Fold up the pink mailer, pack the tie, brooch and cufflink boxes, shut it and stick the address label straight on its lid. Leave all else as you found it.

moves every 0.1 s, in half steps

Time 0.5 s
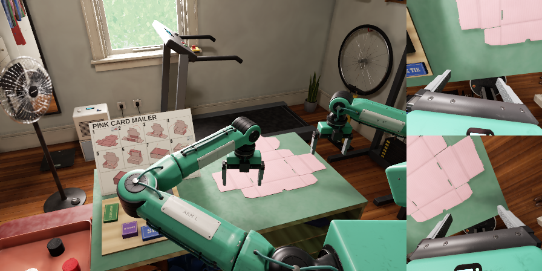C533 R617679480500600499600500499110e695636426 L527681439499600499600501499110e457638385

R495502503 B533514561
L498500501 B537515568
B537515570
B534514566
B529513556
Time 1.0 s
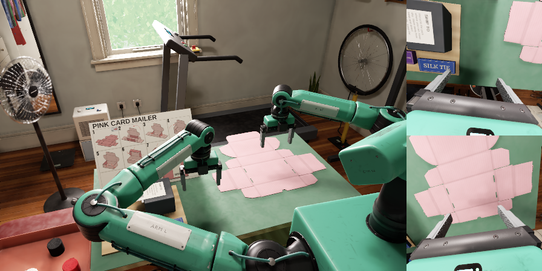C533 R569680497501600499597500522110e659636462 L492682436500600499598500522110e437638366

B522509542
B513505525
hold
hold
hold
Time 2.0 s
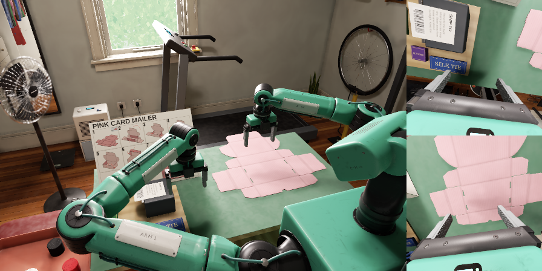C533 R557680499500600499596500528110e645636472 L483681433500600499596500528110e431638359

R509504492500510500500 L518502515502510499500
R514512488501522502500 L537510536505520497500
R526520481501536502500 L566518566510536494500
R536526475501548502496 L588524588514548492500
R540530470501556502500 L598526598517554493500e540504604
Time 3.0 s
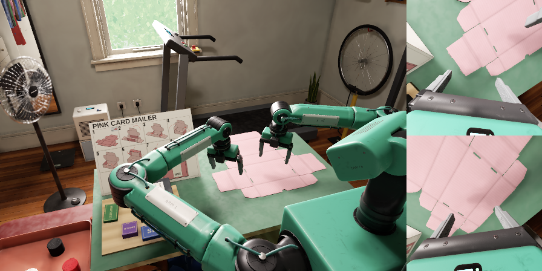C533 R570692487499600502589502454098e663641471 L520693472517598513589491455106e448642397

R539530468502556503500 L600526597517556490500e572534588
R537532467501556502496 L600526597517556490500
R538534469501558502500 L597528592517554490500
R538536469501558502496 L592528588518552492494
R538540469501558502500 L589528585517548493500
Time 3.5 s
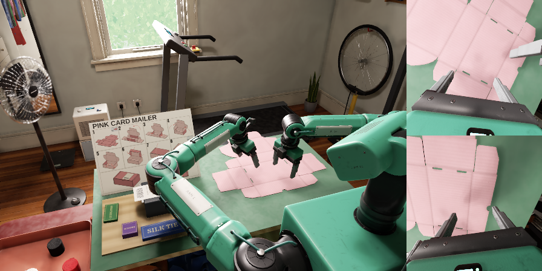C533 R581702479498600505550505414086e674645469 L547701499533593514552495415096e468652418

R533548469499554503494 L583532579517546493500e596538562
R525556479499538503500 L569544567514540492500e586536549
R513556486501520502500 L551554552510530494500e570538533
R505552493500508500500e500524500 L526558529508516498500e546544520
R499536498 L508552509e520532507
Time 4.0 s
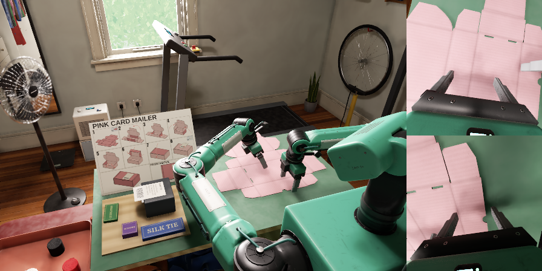C533 R586716475498600505528505404080e679651468 L561714513540591511527500404096e487662429

R498522497 L499536498502500499500e507522500
R498516497 L498524497
hold
L498518497
hold
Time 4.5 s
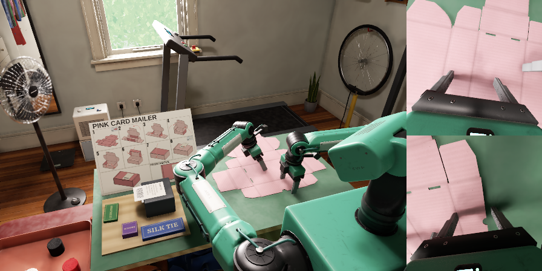C533 R586718475498600504528504404080e679652468 L561716513541590512527501404096e487664429

R499508498
R497508499
R492504507 L499524498
R487502514503502501500 L497530499
R484502521
R489502520
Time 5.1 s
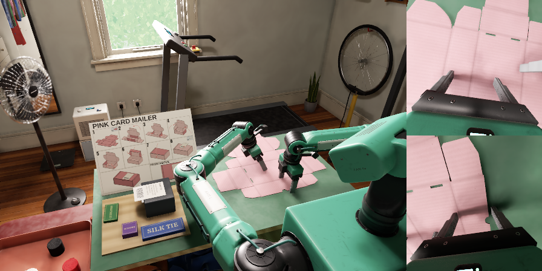C533 R585718476499600504528504404080e677652469 L561716513541590512527501404096e487664429

R493500516
R495498512
R496488509
R496476509
R494462513
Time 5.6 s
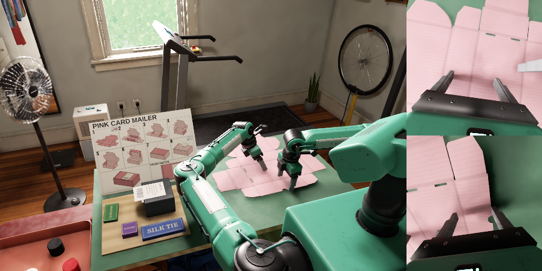C533 R584716478499600504528504404081e676652469 L561716513542590512527500404096e487665429

R495460515
R497478499
R505502481
R508526477
R502536492
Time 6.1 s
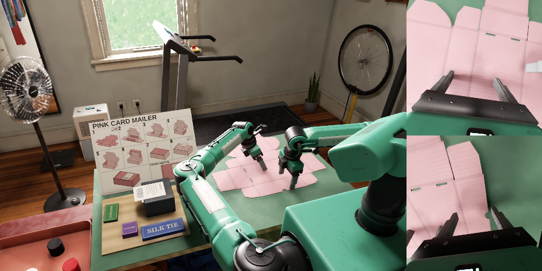C533 R584713476498600505527505404080e677651469 L561716513542590512528500404096e487664429

R497528506
R494506517
R493482520
R494466517
R493458520
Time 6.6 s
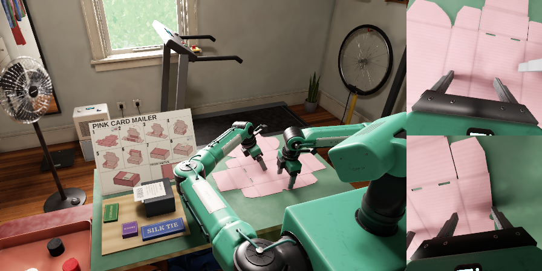C533 R583714480498600505527505404080e676651469 L561716513542590512528500404096e487664429

R494456526
R505458536498500508500e518484494
R516462544494498517500e543492487
R526472552492498523500
R527484554493498525500
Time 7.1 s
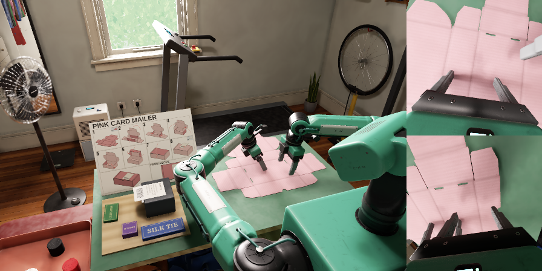C533 R585704489488599502528505404080e682648467 L561716513542590512528501404096e487664429

R523494547493500525500
R520502539494500522488
R513510530496500514500
R505514525499498505474
R497518523
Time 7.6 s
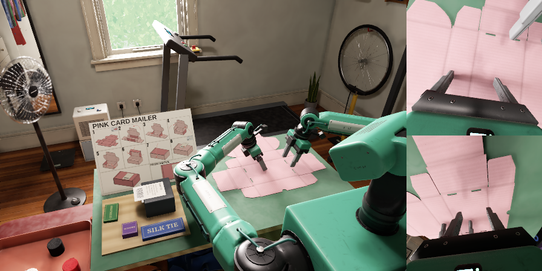C533 R590705499473596498528505404050e690653464 L561716513541590512528500404096e487664429

R492518523502500499495
R494514517
R496508509
hold
hold
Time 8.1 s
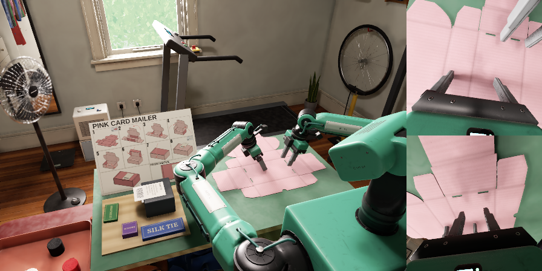C533 R589708503474596498528506404045e688654465 L561716513542590512528500404096e487664429

hold
hold
hold
R498500501
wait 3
R482496476504502486500
R465492448507502473512
R459488417509500464500
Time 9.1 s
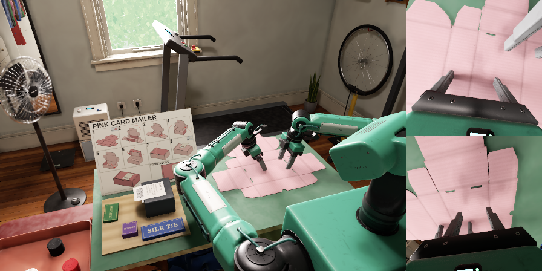C533 R584707496485599502527506404057e683652467 L561716513542590512528500404096e487664429

R470492400509502467517
R491510401506502478500e468480509
R511530420501500490505e500498500
R515544454
R508550482
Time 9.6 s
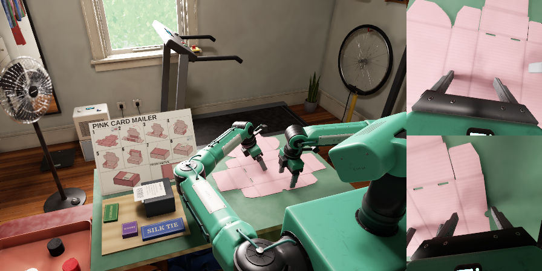C533 R584712476499600505528505404080e677649469 L561716513542590512528500404096e487664429

R498542501
R496530509
R495516515
R494504517
R495498515
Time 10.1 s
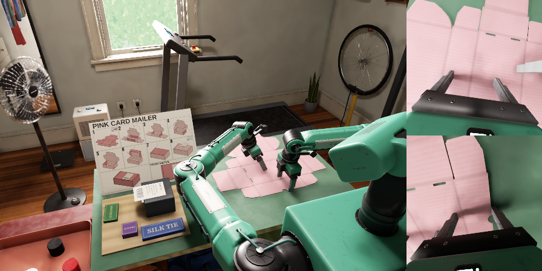C533 R583718478499600504528504404082e676652469 L561716513542590512528501404096e487664429

R495496512
R496488514
R496480514
R494472517
R493468520
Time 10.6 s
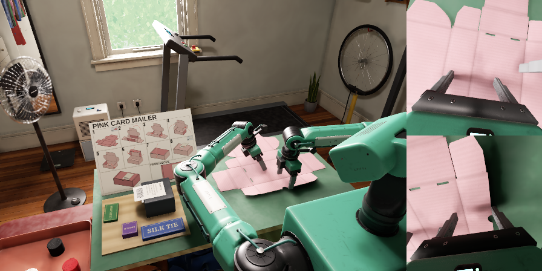C533 R583714479499600503529503404082e675651469 L561716513541590513528501404096e487664429

R494476517
hold
hold
hold
hold
hold
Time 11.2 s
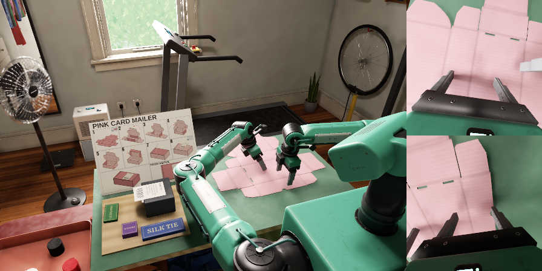C533 R582712481499600505528505404080e675649469 L561716513542590513528501404096e487664429

hold
hold
R507502484
R511506471
R509516472
R503526482
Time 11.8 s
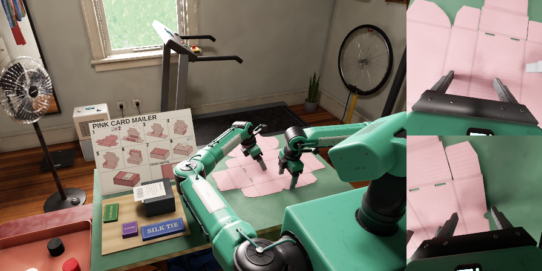C533 R584714476498600505528505404080e677650469 L561716513542590513528501404096e487664429

R500530493500500500500
R501524502
R499514510
R496506514
R494504517
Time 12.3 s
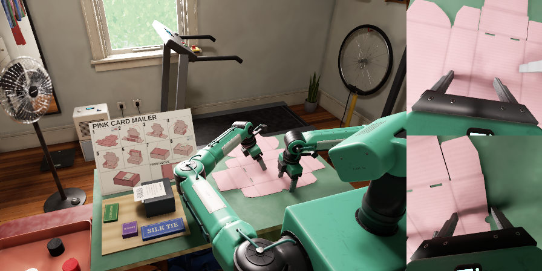C533 R584718477499600504528504404080e677653469 L561716513542590513528501404096e487664429

R494504517
hold
hold
hold
R496502509
R495500515
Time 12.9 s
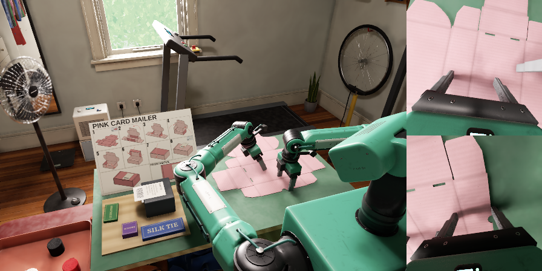C533 R583718479499600503528504404081e676653469 L561716513542590513528501404096e487664429

R494500517
R494500517
R494498517
R495498515
L503532494
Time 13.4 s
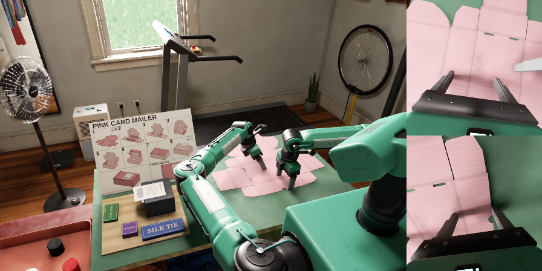C533 R583718480499600502529503404082e675653469 L560716514541590513528501404095e487664429

hold
hold
R495494512
R494488513
R495480515
R493474516
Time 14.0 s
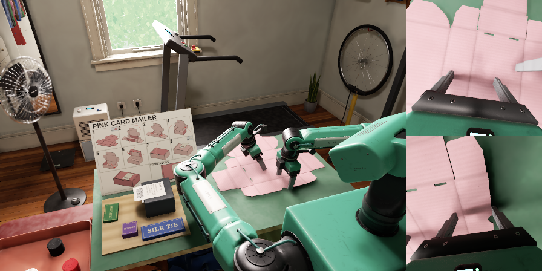C533 R583716480500600503529503404082e675652469 L560716514541590513528501404095e488664429

R493468520e496476500
R491466524e496474500
R489464529e494482501
R491466536505502504500
R501470546503502512500
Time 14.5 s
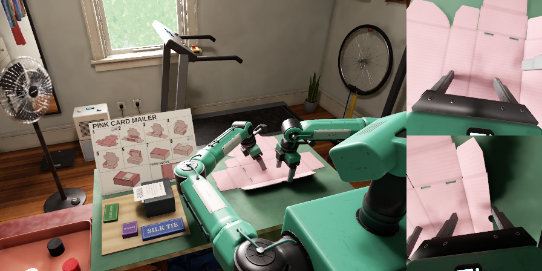C533 R582707483499600502529502404082e674647470 L560716514541590513528501404095e488664429

R513474555500502521500
R525482564501502525500
R529492562499500526500
R525494548498498524500
R521500536497498523488
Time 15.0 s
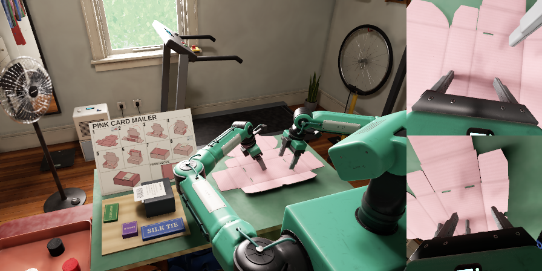C533 R587703497480598499527505404080e685651466 L560716514541590513528501404095e487664429

R512508528
R507516524499500505482
R497520523
R494518522500500500495
R495512515
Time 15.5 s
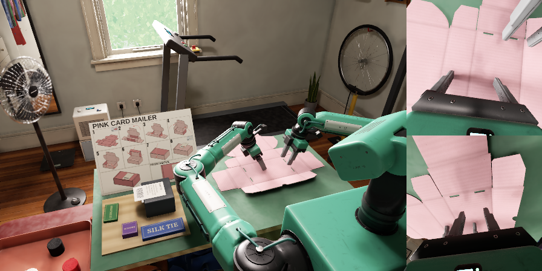C533 R589707504474596498528505404045e687654465 L560716514541590513528501404095e487664429

R498508508
hold
hold
hold
R483494475504500486500
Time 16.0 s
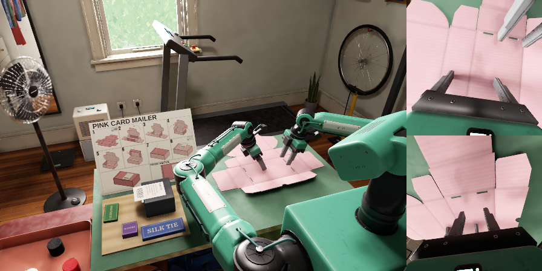C533 R588708505474597498528505404045e686655465 L560716514541590513528501404095e487664429

R469486446507498473513
R463482415510498466500
R474486399511498468518e445460516
R495506404508498477500e476476507
R512528424502500492505e502498499
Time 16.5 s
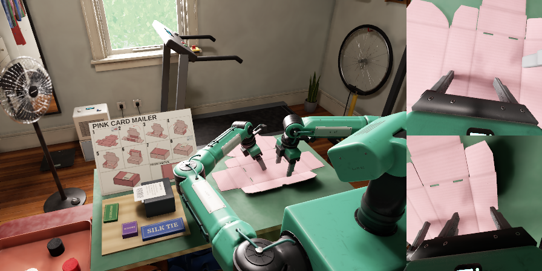C533 R582705487496600505530506405075e676647469 L560716514541590513528501404095e487664429

R515546459e512522497
R506550487e504524500
R497540506e490524503
R495522515499500498500e490512503
R493504520e490502503
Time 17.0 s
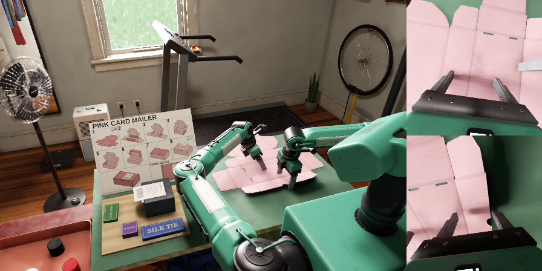C533 R584715480498600505530505405080e676651469 L560716514541590513528501404095e487664429

R495496519
R492482523
R492478526
R490474531
R492474537504500502500
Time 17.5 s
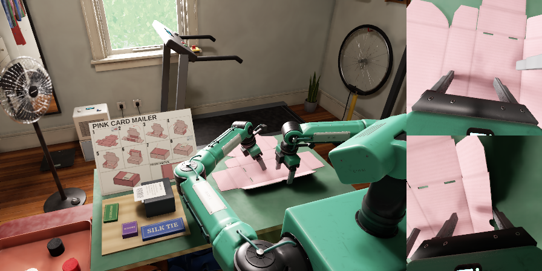C533 R582711484499600503531504405082e674649469 L560716514541590513528501404095e488665429

R503472542502500511500
R516468544498500520500
R527472551495500524500
R529478550493498525500
R525486548493498525500
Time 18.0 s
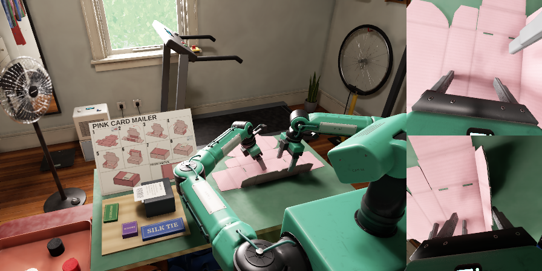C533 R586704495484599500530505405081e683650467 L560716514541590513528501404095e487665429

R521494541494498522487
R515504533496500514500
R507514528499500505479
R499518526
R496520525502500499495
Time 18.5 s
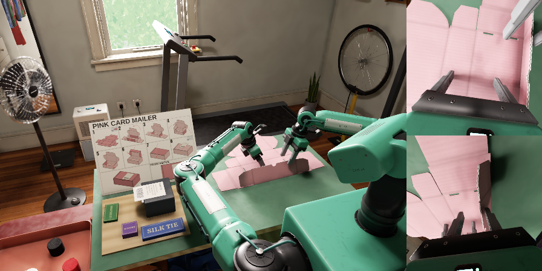C533 R589706503474596496530504405050e687654465 L560716514541590513528501404095e487665429

R497516518
R497510511
hold
hold
R499504503
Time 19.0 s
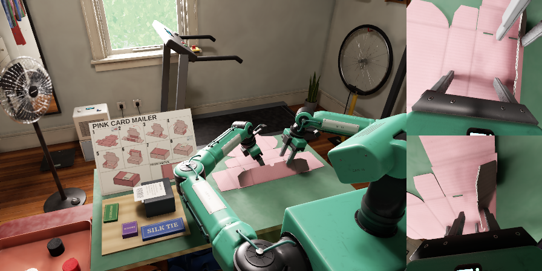C533 R588707505474597496530505405046e685655466 L560716514541590513528501404095e487665429

hold
hold
hold
R501502497
R506492478
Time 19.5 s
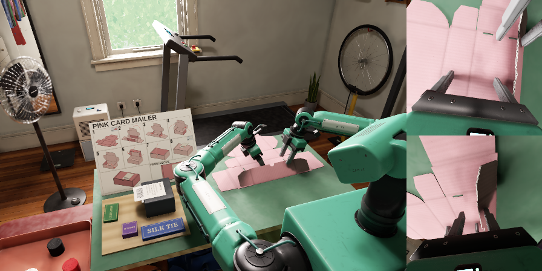C533 R588707505474597497530505405045e685655466 L560716514541590513528501404095e487665429

R514482453504498502494
R526490425515498505500e560490472
R531506413523500508484 L501528495
R521508437517500506500 L502516503499500503500
R508504474506500503472 L498500513499496503500
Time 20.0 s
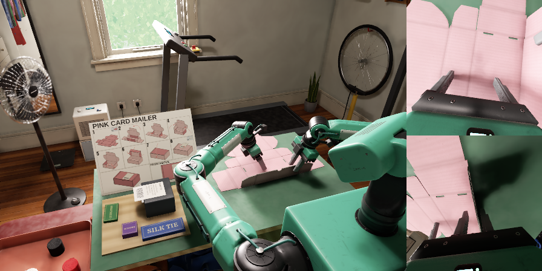C533 R594706489470595508530517406028e699654459 L560716514541590513528500404095e488664429

L485480511
R498500497 L473462497498496501500
R501502469499504498500 L475464473497488502500
R500502440499510498500 L484482456492476502500
R500502417499516498500 L488498443489464504500e462484483
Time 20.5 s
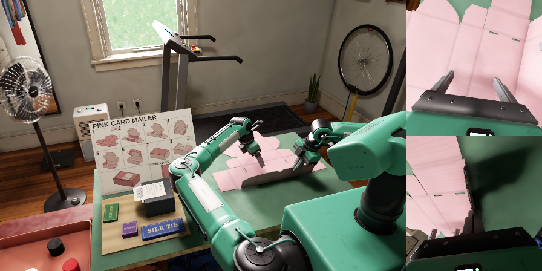C533 R594706484470595509527518405003e701653458 L556711511538592514538498408096e483661427

R501502409499518498500 L487502441487458505500e460478479
R501502414499516498500 L482504446485452506500e467476482
R498502429497512499500 L475506457482448508495
R498502460495506499500 L468504477480444509500
R497502488490502499510 L463504496480442509500
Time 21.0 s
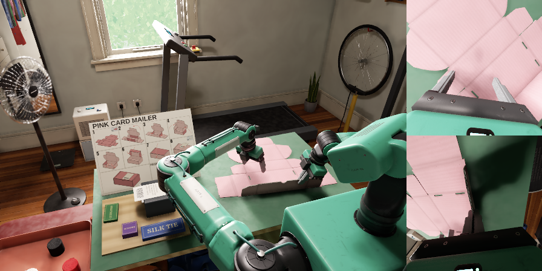C533 R594706466472595513514517403003e702653457 L551712500525596515575491434091e475655423

R498504504482500497507 L459506505480440509500
R494508510477498497523e485498511 L459504505479440508495
R494510513475498496500 L461504504482442508500
R495512512476500495538 L463504503483446507500
R495518512476500495500 L467504503483450507500
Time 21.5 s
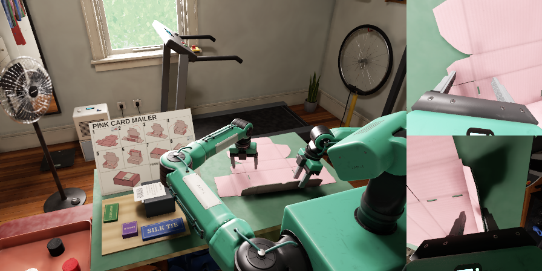C533 R593709469475597494515498401052e699654459 L541713501511599508598490482086e477651424

R494520513477500497526 L469502502485454506494
R493522511480500498500 L473502502488462507500
R492524509485500497525 L478500499490470506500e513494506
R494522506 L487498498495482503500e510492506
R498522501497500499509
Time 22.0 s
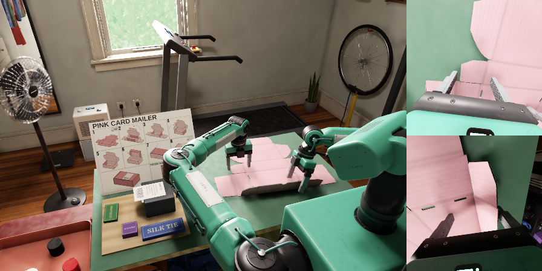C533 R592714472477595480515483403101e694657461 L535714502505600501599495514080e479649426

R500520496
R501526497
R501526497
hold
R501524497
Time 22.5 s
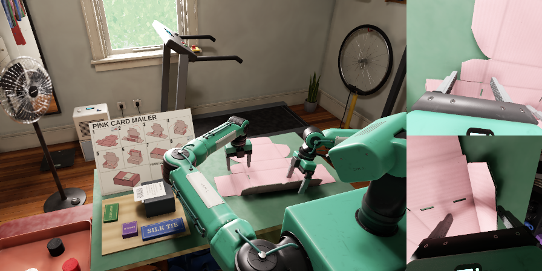C533 R591715472476596483515486402107e695658461 L535714502505600501599495515080e479650426

hold
hold
hold
L498500501
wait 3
L496514514
L496526525
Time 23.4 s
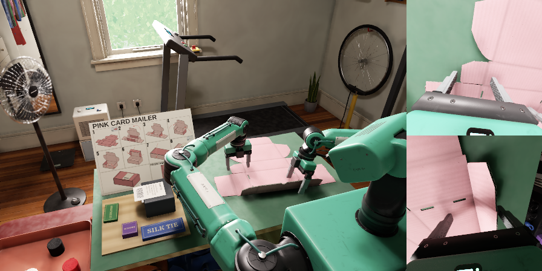C533 R591715472476596483515487402107e695658461 L534715504505600501599495515080e480650426

L499528522
L505514509500498500500
L512512505
L519510505
L522508506
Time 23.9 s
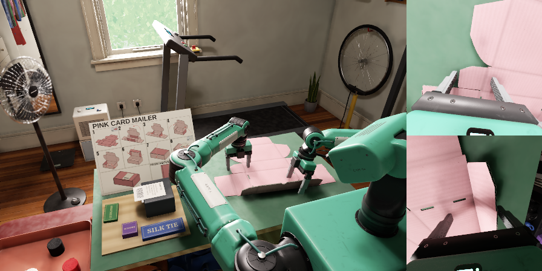C533 R591715472476596483515487402107e695658461 L535717505503600501599497516081e484652428

L524506505
L518498503
L515486503
L519472501
L522466499
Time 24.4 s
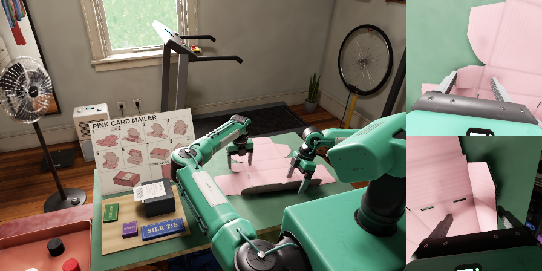C533 R591715473476596483514486402107e695658461 L537714506503600501599497516082e485651429

L521476500
hold
L515500498
hold
L512502497
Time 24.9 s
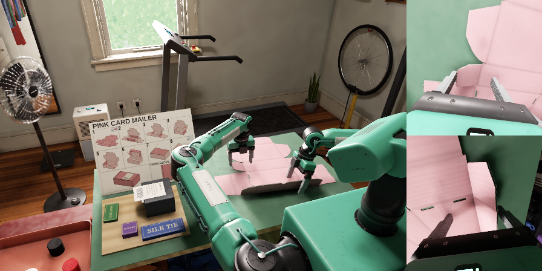C533 R591715473476596483514487402107e695658461 L537711506503600501599497515082e486649429

L499508494e491500496
L484516493
L484526493
L492532498
L507522500499500498500
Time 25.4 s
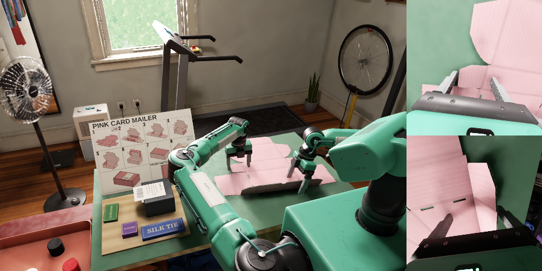C533 R592715473476596483515487402107e695658461 L535717505505600501599495515080e483651428

L515504503
L521488504
L521474504
L522460501
L521458500499500498484
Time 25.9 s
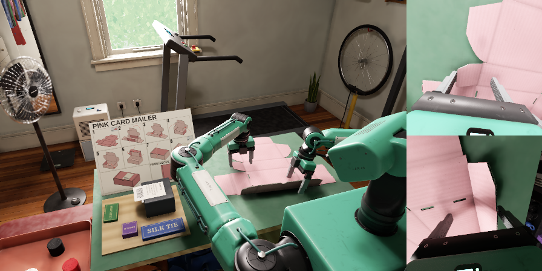C533 R591715473476596484514487402107e695658461 L538711506504600501599496515081e485650429

L523466500488500495500
L524478502478500494474
L521496504471500494500
L515512503469500495484
L501516497468502500500
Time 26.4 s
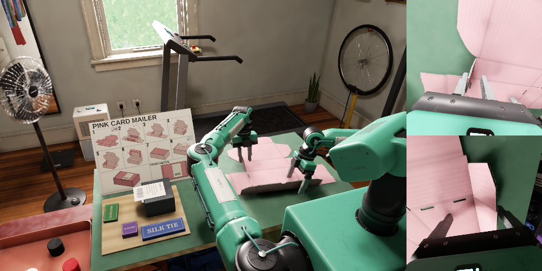C533 R592715473476596483514487402107e695658461 L542708507507598482599495516031e498651433

L492514493465504504500
L492508493477502504500
hold
L495500499498500501500
L497500499500500500488
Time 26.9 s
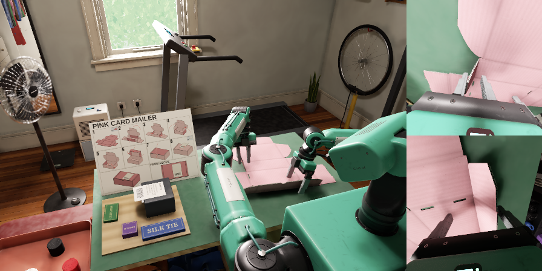C533 R592715473476596483515487402107e695658461 L541710506505594466599500515031e509653436

hold
hold
L497500499
L497500499500500500481
hold
